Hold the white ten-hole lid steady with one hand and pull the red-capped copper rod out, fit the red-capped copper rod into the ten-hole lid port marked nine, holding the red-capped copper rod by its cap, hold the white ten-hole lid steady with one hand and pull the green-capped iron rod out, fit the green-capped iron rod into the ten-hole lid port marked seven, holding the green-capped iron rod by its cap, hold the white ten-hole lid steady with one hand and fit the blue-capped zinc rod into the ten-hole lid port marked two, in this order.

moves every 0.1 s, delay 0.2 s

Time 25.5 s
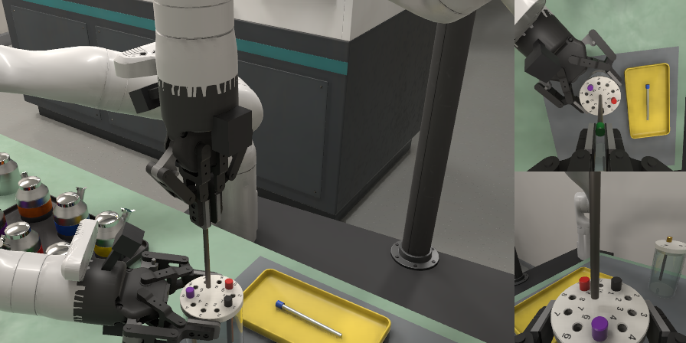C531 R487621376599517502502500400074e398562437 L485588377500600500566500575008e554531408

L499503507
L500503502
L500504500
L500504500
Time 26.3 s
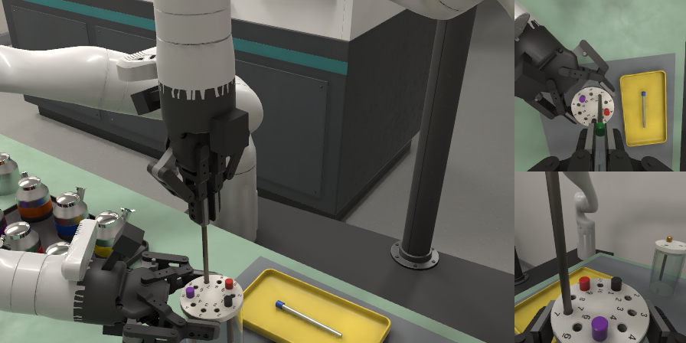C531 R487621376599517502502500400074e398562437 L485591381500600500566500575008e554531412

hold
hold
L500509500
L500518500
L500520500
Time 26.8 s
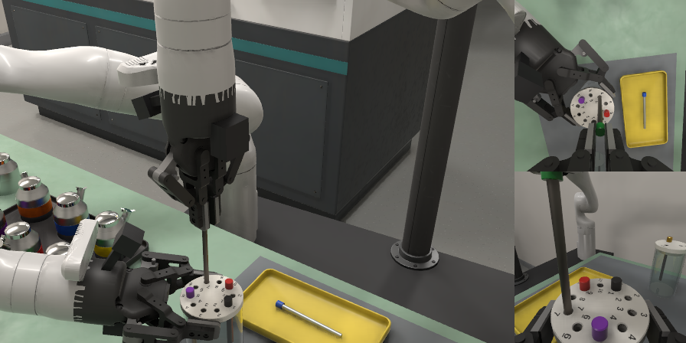C531 R487621376599517502502500400074e398562437 L485592381500600500566500575008e554532412

L500515501
L500512500
L500513500
L501519500
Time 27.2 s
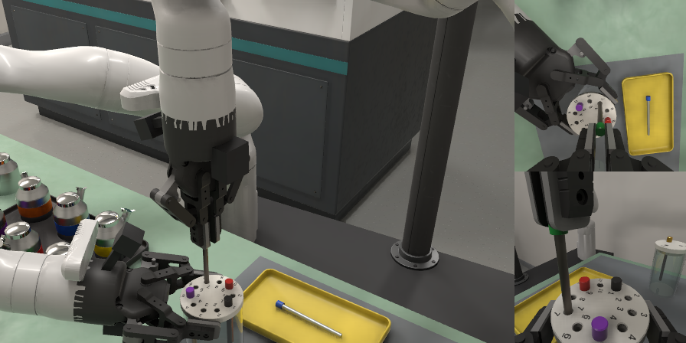C531 R487621376599517502502500400074e398562437 L485599381500600500566500575009e554532415

L501524500
R500502500 L501530500
L501529500
L501523500e495509510
